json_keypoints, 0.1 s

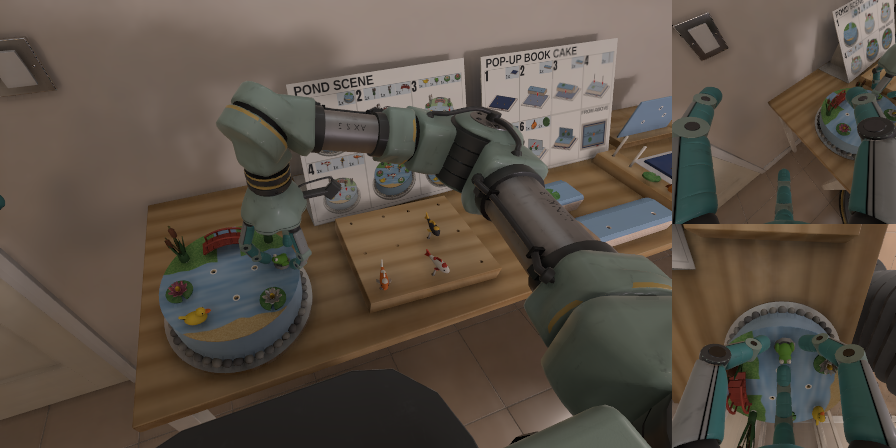R 462 -52 116, 0 0 -100, -87 50 0, 38, tips 0 -27 147, 24 14 147, -23 13 146. L 464 295 309, 76 -46 -46, -36 -89 28, 142, tips 0 82 147, 71 -41 147, -71 -41 147. Base. Head -19 46. Camera 102 -23 551, 65 -22 -72, -32 -95 0
{"right": {"points": [462.3, -52.3, 235.6, 487.3, -66.8, 115.6, 436.9, -37.6, 115.7], "thumb": [0.0, -26.8, 146.9], "index": [23.8, 13.9, 146.8], "middle": [-23.5, 13.2, 146.3]}, "left": {"points": [373.4, 349.5, 364.4, 434.9, 222.6, 331.3, 493.9, 366.6, 285.9], "thumb": [0.0, 82.0, 146.6], "index": [71.1, -41.0, 146.5], "middle": [-71.1, -41.0, 146.5]}, "base": [0.0, 0.0, 0.000], "head": [-0.327, 0.804]}

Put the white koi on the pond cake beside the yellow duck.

{"right": {"points": [455.4, -87.9, 261.2, 479.6, -97.0, 140.4, 427.8, -70.1, 142.1], "thumb": [0.0, -27.5, 146.9], "index": [24.0, 13.9, 146.8], "middle": [-24.3, 13.9, 146.3]}, "left": {"points": [373.1, 349.7, 364.4, 434.6, 222.8, 331.2, 493.7, 366.8, 286.0]}, "base": [0.0, 0.1, 0.000]}
